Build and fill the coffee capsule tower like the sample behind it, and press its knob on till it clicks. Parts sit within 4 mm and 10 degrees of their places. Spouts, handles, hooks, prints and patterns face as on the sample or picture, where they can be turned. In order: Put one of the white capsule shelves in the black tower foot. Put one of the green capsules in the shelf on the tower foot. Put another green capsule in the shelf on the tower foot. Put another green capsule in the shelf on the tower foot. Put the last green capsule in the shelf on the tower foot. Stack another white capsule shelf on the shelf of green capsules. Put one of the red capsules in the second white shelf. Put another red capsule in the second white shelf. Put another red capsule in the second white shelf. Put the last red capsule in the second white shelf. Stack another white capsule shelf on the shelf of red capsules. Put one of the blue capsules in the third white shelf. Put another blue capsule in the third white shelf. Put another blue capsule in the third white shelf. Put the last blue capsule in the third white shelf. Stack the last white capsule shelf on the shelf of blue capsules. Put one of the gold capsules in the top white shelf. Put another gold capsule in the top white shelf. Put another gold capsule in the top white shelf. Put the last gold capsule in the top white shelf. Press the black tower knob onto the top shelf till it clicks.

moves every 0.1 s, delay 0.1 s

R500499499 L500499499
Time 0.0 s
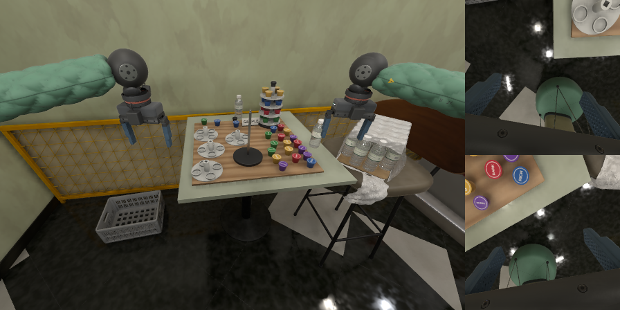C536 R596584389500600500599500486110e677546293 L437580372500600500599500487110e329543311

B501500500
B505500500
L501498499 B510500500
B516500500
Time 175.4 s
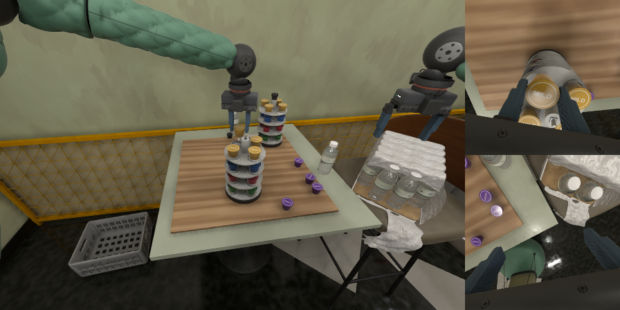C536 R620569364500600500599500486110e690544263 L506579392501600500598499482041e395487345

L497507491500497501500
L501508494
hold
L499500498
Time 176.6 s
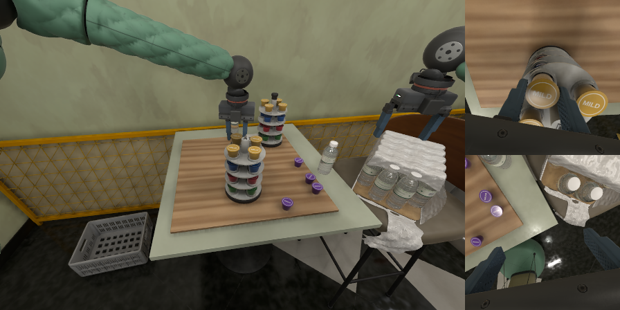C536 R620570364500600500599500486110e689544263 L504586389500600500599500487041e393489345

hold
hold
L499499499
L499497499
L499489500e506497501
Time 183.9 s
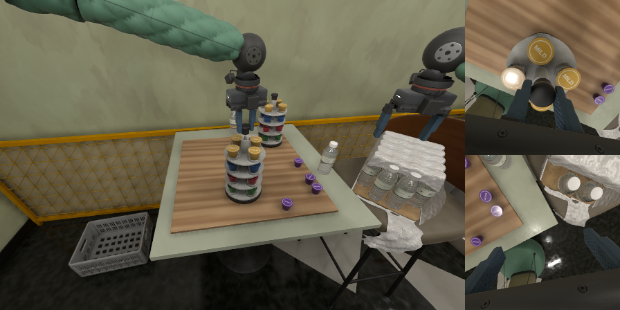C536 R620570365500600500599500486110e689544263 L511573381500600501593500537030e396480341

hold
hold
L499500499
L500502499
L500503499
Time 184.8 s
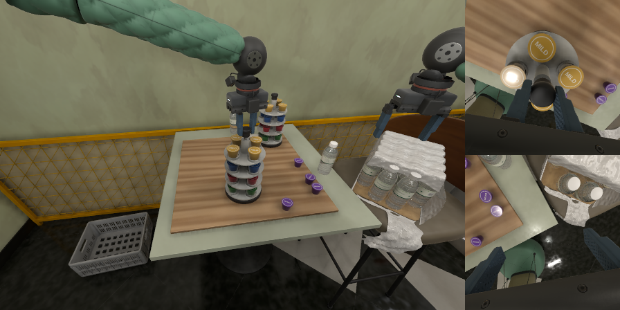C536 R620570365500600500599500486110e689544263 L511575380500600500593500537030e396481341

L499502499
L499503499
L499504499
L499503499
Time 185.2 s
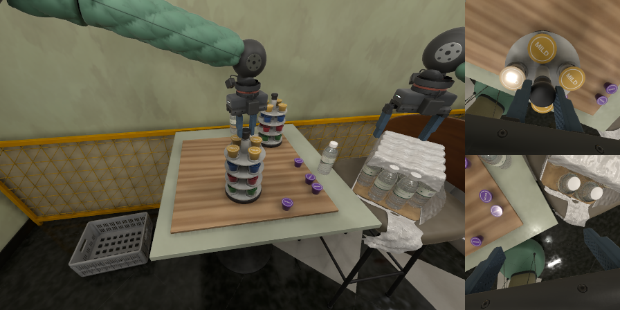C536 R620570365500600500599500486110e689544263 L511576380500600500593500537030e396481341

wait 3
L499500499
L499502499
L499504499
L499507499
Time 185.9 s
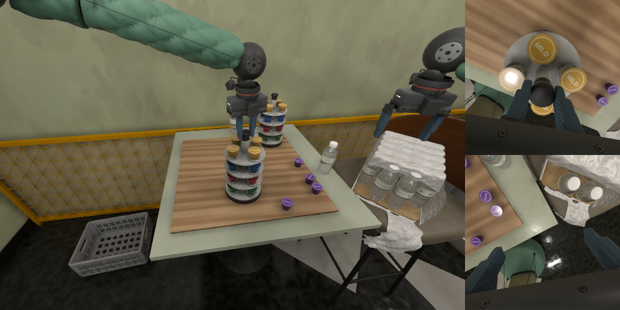C536 R620570365500600500599500486110e689544263 L511577380500600500593500537030e397482342

L499509499
L499512499
L498514499
L499515499
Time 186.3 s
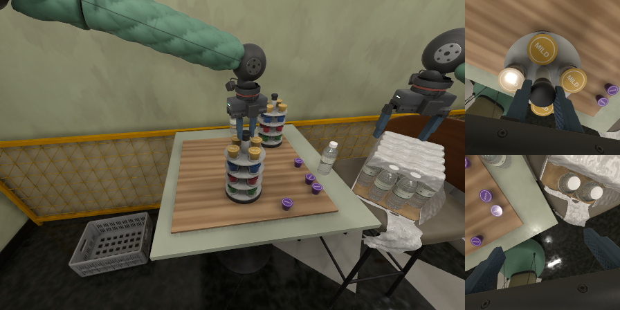C536 R620570365500600500599500486110e690545264 L512578380500600501593500537030e397483343

L499516499
R499499500 L499499500
hold
hold
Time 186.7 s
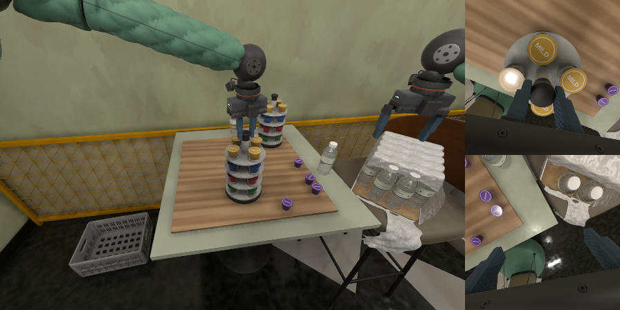C536 R621570365500600500599500486110e690545264 L512578380500600500593500537030e397483344

L499500498
hold
hold
L499498499
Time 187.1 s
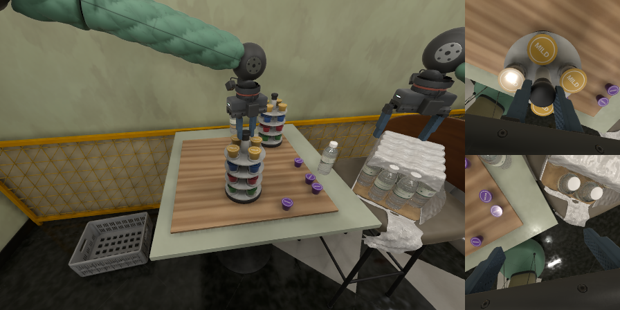C536 R620570365500600500599500486110e690544263 L511578380500600500593500537030e397483343

hold
L499497499
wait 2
L499498499500500500516
hold
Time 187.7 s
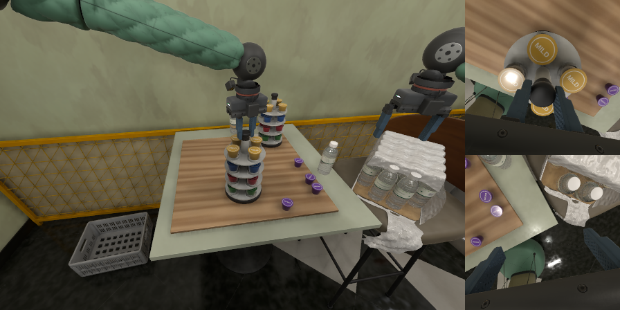C536 R620570364500600500599500486110e690544263 L511578379500600500593500537030e396483342

L499491499
L499482499
L498475499e502495497
L495475499500500500524e500494496
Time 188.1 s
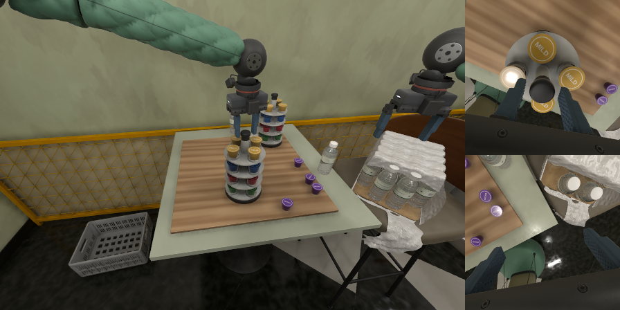C536 R620570364500600500599500486110e689544263 L511574380500600500593500537046e396482342

L488479501e493498496
L478485502e485503495
L466490504e475507493
L458490505e469508490
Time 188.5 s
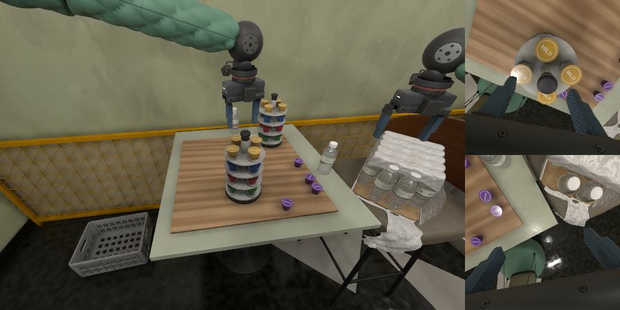C536 R620570365500600500599500486110e689544263 L507566380500600500593500537070e391480338

L459488505e471507489
L466486503e478505490
L477486502
L485488501
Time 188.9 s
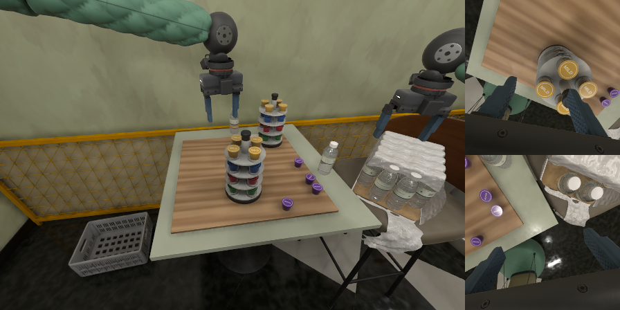C536 R621570364500600500599500486110e690544263 L492562382500600500593500537070e378481331

L492493501
hold
hold
hold
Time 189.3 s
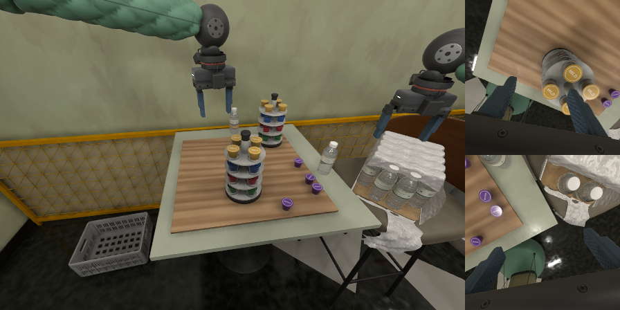C536 R621570365500600500599500486110e690545263 L488559383500600500593500537070e375482330

hold
hold
hold
hold
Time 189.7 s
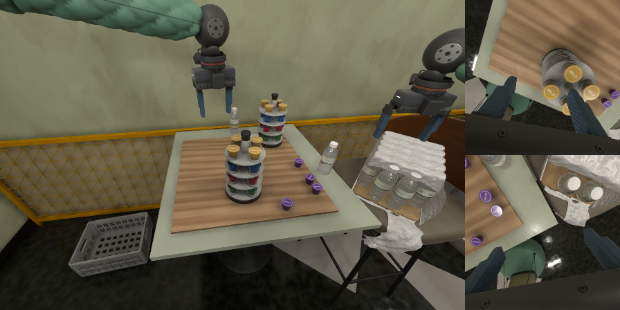C536 R621570365500600500599500486110e690544263 L488559383500600500593500537070e375482330

hold
hold
hold
hold
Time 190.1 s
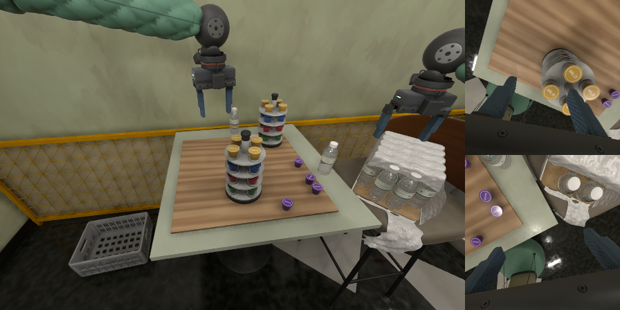C536 R621570365500600500599500486110e690544263 L488559383500600500593500537070e375482330

done
